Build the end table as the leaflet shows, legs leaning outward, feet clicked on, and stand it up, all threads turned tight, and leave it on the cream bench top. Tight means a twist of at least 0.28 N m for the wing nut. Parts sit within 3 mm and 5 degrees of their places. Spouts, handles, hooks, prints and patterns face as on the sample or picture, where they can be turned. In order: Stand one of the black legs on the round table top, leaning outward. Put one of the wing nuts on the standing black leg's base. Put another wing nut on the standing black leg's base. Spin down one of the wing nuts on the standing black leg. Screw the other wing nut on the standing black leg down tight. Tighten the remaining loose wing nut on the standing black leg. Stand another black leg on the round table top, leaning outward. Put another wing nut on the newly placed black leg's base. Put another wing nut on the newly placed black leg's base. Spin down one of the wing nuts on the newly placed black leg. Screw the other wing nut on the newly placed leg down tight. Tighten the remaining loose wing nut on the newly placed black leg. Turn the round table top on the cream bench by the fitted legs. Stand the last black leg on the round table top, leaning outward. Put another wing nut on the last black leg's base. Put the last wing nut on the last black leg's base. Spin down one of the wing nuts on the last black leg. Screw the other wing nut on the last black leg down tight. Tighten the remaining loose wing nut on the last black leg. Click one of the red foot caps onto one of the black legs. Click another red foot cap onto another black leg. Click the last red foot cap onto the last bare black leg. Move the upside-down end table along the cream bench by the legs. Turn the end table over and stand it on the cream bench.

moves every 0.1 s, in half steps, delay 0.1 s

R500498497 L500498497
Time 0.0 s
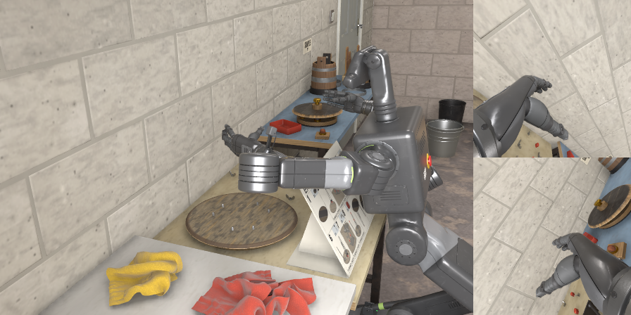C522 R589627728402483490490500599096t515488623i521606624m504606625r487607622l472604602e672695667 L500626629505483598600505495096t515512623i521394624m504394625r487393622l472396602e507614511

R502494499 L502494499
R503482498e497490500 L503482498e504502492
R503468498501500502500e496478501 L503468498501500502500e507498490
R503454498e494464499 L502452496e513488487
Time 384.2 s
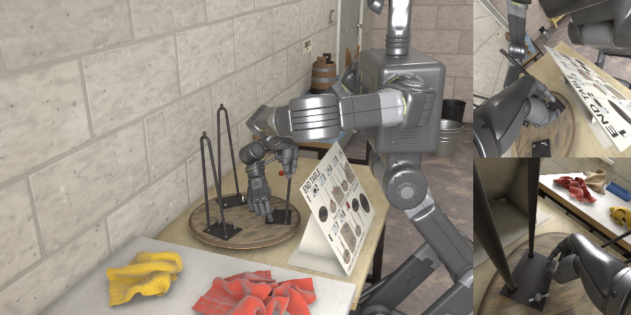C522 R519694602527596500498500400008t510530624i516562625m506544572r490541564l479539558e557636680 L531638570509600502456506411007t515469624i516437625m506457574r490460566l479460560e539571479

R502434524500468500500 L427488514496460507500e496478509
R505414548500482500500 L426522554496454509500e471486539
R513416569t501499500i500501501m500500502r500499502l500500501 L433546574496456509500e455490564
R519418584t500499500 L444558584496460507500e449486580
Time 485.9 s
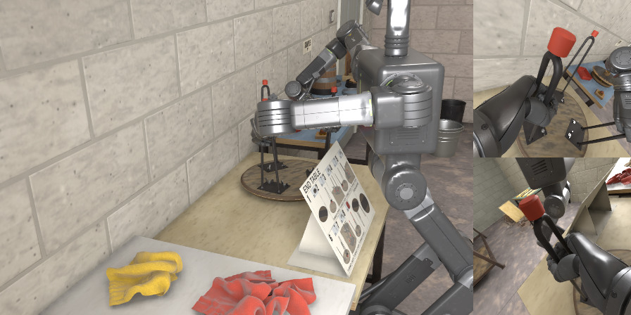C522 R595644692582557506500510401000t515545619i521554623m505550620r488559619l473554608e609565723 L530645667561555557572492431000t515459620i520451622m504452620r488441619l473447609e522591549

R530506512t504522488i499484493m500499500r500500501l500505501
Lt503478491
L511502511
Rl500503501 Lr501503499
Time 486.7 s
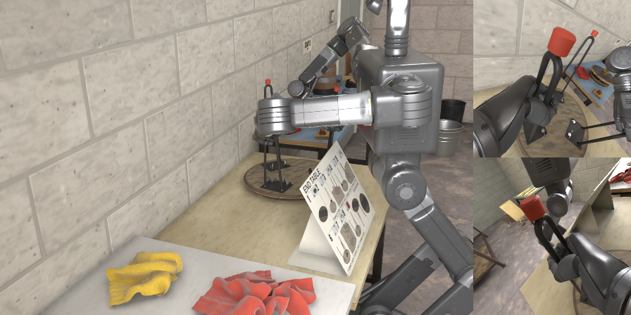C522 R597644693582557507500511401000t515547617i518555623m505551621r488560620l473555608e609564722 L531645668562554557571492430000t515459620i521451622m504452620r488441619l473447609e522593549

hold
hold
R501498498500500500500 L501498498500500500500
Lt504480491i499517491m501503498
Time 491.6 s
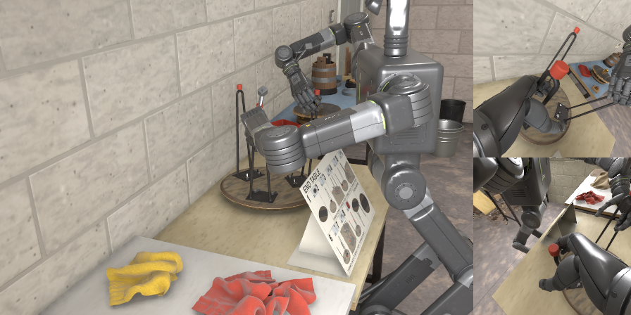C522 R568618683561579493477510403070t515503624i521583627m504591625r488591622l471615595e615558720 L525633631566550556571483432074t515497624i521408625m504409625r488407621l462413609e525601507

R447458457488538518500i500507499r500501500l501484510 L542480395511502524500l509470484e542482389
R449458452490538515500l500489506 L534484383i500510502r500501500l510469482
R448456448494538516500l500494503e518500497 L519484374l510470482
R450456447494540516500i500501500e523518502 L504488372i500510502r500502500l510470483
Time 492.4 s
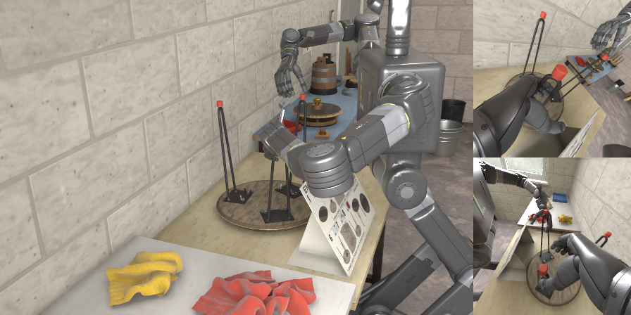C522 R546603665530586460432490427074t515503624i521591626m504591625r488592621l472594608e621561720 L535632595567550555569484430075t515498624i522406625m504409625r488406622l470414610e544600475

R448458454494538516500e507518504 Li499515501r499505500l507469482
R452460453494538516500e504508501 Ll506468482
R457464456494532514500e502498499 Lr500505500l506469483
R465470462495526512500 Ll505468482
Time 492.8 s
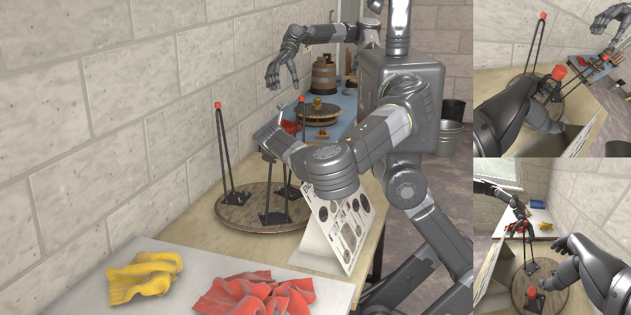C522 R536596656511587451418480447074t515503624i521591626m504591625r488592621l472594608e621563721 L534632593566551555570485430073t515498624i521409625m504409625r487407621l470415610e544600475

R479482477496516507500 L490486492i499512502
Ll505470484
Ll505469483
Li499513501l504468483
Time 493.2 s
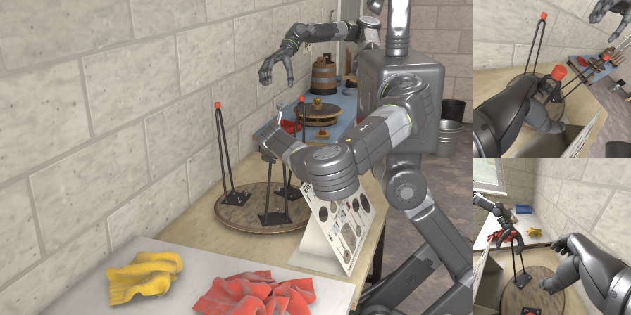C522 R532593653502586449414475455074t515503624i521591626m504591625r488592621l472594608e621562720 L533632593566551555570484430074t515498624i521409626m504409625r488408621l469415610e544600475

Ll504469483
Ll503468482
Ll504469485
R501498496 Li500510501l504467484
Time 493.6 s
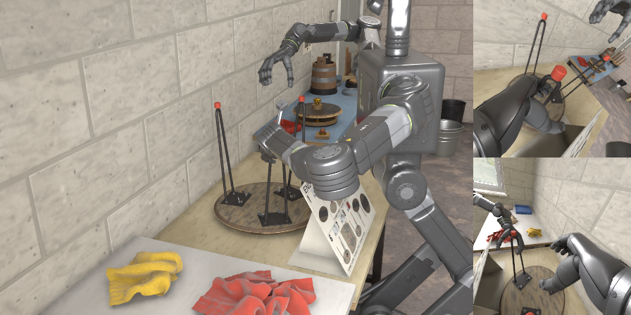C522 R532593653502586449414475455074t515503624i521591626m504591625r488592621l472594608e621562720 L533632593566552555570485430073t515498624i520410626m504409625r488408621l469416609e544600475

Lr499504501l503467484
Ll505471486
Li500510501l504470485
Li500509501r500504501
Ll505472488
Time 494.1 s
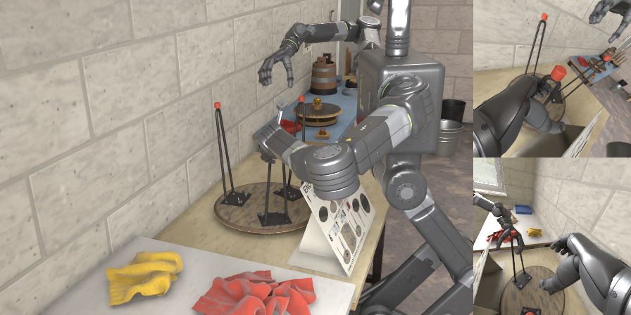C522 R532593652502586449414475455074t515503624i521591626m504591625r488592621l472594608e621562720 L533632593565552555571485431073t515498624i520410625m504409625r487408622l469417609e544600475

Ll505471487 B500500499
Li501508501r500504500l504471487 B499499498
Ll505473489 B499499496
Ll505472487 B499499494
B499498491
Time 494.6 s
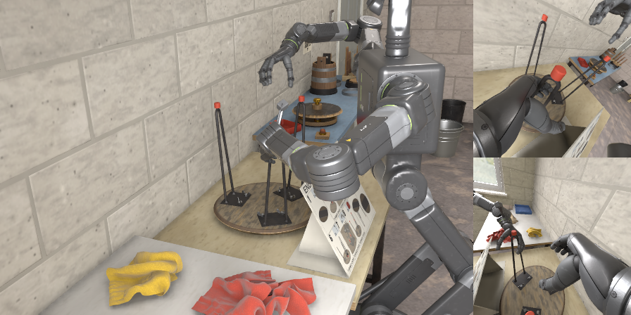C522 R532593653502586449414475456074t515503624i521591626m504591625r488592621l472594608e623562721 L533632593565552556571486431073t515498624i521410626m504409625r487409622l468417610e544599475

Li501507501l506473489 B498497490
Ll506472488 B497497488
Li501506501r501502500 B497497486
Ll507474489 B497496485
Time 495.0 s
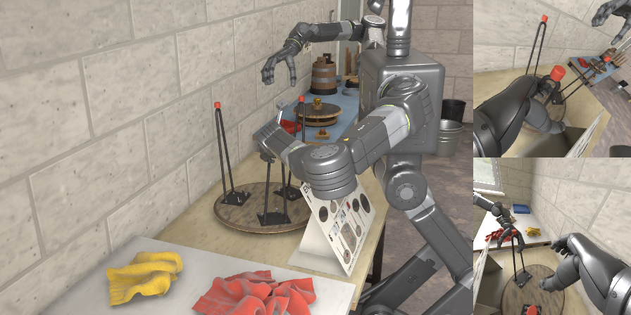C522 R535593655500586449413475458074t515503624i521591626m504591625r488592621l472594608e628562721 L532632595565552555570486430073t515498624i521410626m504409625r487409622l468417610e542599477

Li501506501l507473488 B497496484
Li501506501r500501500l506472488 B497496483
Ll507474489 B497496482
Li501506501l507473488 B496495482
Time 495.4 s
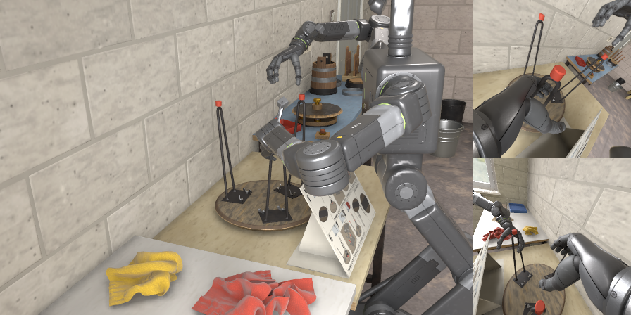C522 R540593660498586449411475462074t515503624i521591626m504591625r488592621l472594608e636562721 L535632600567552553567486427073t515498624i521409626m504409625r488409622l468417610e538599482

Lr500501500l507472487 B496496482
Li501506501r500500499l507473488 B496496482
Lr500499500l507472487 B497496483
Ll506471486 B497496483
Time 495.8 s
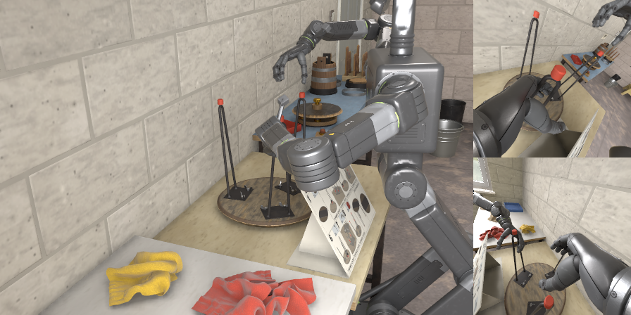C522 R546593666495586449409475468074t515503624i521591626m504591625r488592621l472594608e645562722 L538632606570552549563486424073t515498624i521409626m504409625r488409621l468417610e535599487

Li500506501l507472487 B497496484
Ll507471486 B497496485
Ll506470485 B497496486
Ll507471486 B497497488
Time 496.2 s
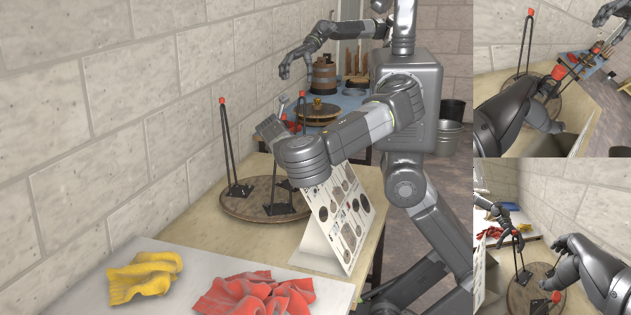C522 R551593670493586449407475471074t515503624i521591626m504591625r488592621l472594608e652562721 L540632610572552546560486421074t515498624i521408626m504409625r488408621l468416610e532599492

Li501507500l506470485 B498498490
Ll506469484 B498498492
Ll507470485 B499499493
Li501506501l506470484 B499499495
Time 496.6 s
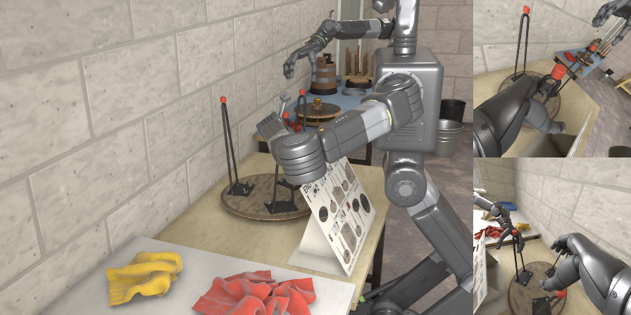C522 R554593672491586450407475474074t515503624i521591626m504591625r488592621l472594608e656562721 L542632613574552544558486419074t515498624i521409625m504409625r488407621l468415610e530599495

Ll506469484
Ll507470485 B500499499
Li501507502r499502500 B500499498
Li501508502l506470484 B499499495
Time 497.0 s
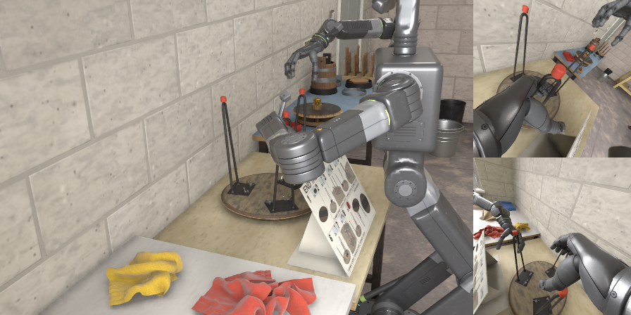C522 R555593673491586450406475475074t515503624i521591626m504591625r488592621l472594608e657562721 L542631614574552543557486419075t515498624i521407625m504409625r488407621l468415610e530599496

Ll506469483 B498499493
Li501510502r500502501l507470484 B498498491
Li501510502l506469483 B498497489
R503500505 Li501511501 B498497487
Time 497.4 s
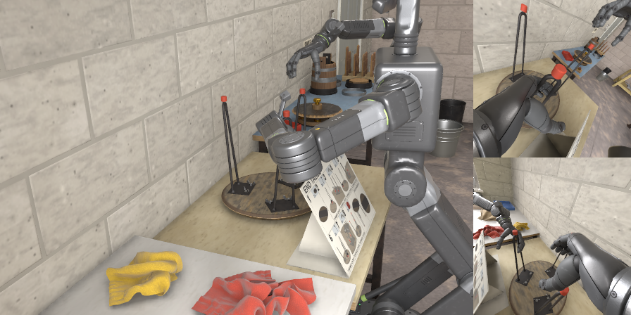C522 R558593675490586450406475477074t515503624i521591626m504591625r488592621l472594608e661562720 L543631616575552541555486418074t515497624i521407626m504409625r487408622l468416610e528599499

Ll507468483 B497497486
Ll506467482 B497496484
B496496483
Ll507468483 B496496483
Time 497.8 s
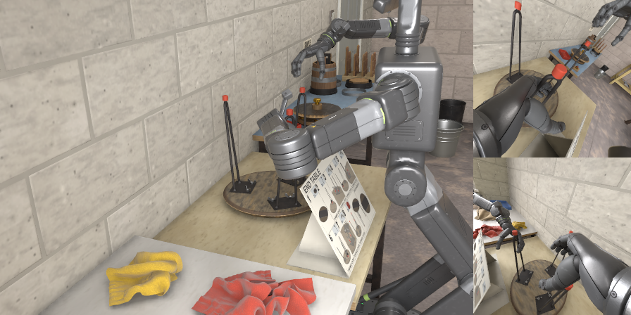C522 R563593679487586450405475481074t515503624i521591626m504591625r488592621l472594608e669562719 L546631620577552538551486415073t515497624i521410625m504409625r487408622l468416610e526599504

Ll506467482 B496496483
Ll506466481 B497496482
Li501507501l506467482 B497496482
Lr501502500l506466481 B497496483
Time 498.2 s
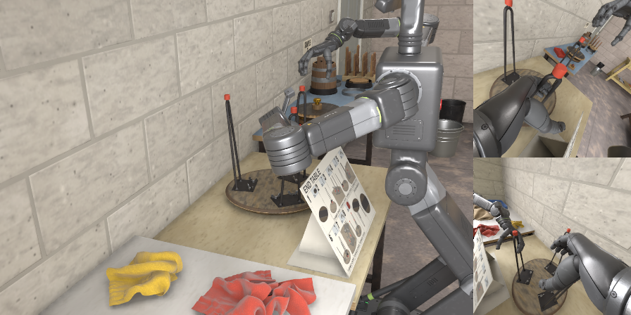C522 R570593682485586451404475486074t515503624i521591626m504591625r488592621l472594608e677562717 L550631625579551534547486413074t515497624i521410625m504407625r487408622l468416610e523599509

Ll506465481 B497496484
Li500507502l506466481 B497496485
Lm500504500 B497497487
Lr500501500l505464480 B497497489
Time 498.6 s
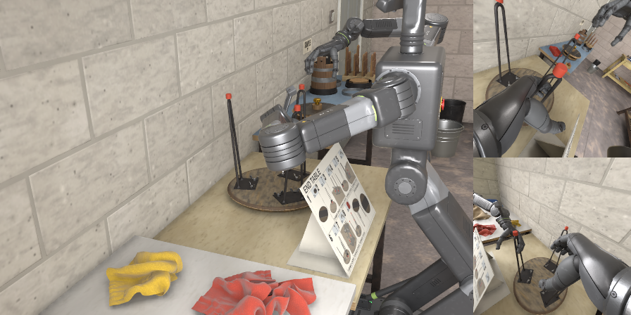C522 R575593685483586452404475490074t515503624i521591626m504591625r488592621l472594608e684562716 L553631629580551531543486411076t515497624i521408626m504405625r488409622l468417610e521599515

Lm500506500l506466482 B498498491
Lm500507500l506465481 B499498492
Li501510501m500508500l506464480 B499499494
Li501511501m500509500r499501499l507466482
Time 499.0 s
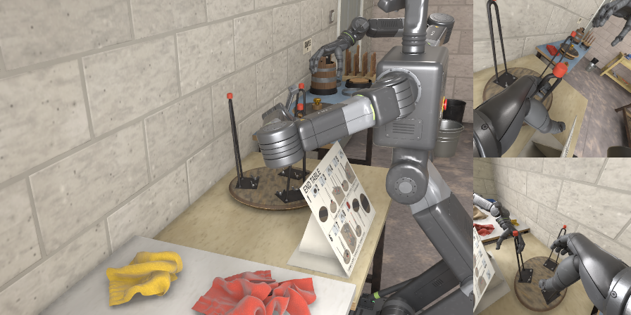C522 R578593687482586452403475493074t515503624i521591626m504591625r488592621l472594608e688562715 L555631631581551529541485410077t515497624i521407626m504404625r488409622l468417610e520599518

Lm500510500r499500499l506465481
Lm500511500l506464480 B500499498
Li500509501m500512500l507466482 B499499495
Lm500513499r500500501l506465481 B499498493
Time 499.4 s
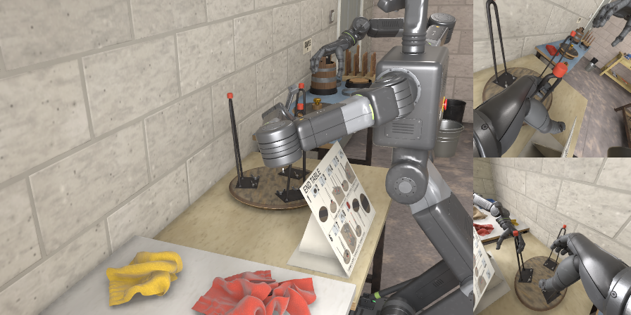C522 R579593687481586452403475493074t515503624i521591626m504591625r488592621l472594608e689562714 L555631632581551528541486410076t515498624i521409626m504404625r487409621l468417610e520599518

Lm500514499l506464480 B498498491
Lm500515499l507466482 B498497489
Lm500516499l506464480 B497497486
Lm500518499 B497496485
